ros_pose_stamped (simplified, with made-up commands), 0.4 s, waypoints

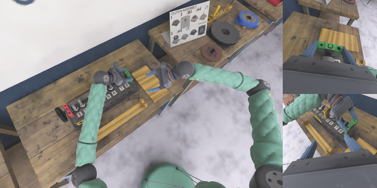R 731 -194 256, 42 67 -62, 85 -52 1, 90. L 893 -157 157, 1 -82 -57, -100 0 0, 76. Base. Camera 481 118 983, 28 -30 -91, -59 -80 8
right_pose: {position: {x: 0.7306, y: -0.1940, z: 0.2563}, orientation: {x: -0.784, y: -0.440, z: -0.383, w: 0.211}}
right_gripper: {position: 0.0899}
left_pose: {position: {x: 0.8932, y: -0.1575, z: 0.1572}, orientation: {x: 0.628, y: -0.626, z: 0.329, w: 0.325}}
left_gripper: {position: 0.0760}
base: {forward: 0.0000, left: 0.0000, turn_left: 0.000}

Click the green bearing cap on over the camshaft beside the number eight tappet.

right_pose: {position: {x: 0.7323, y: -0.1944, z: 0.2554}, orientation: {x: -0.784, y: -0.440, z: -0.383, w: 0.211}}
left_pose: {position: {x: 0.8942, y: -0.1568, z: 0.1587}, orientation: {x: 0.631, y: -0.628, z: 0.323, w: 0.322}}
left_gripper: {position: 0.0629}
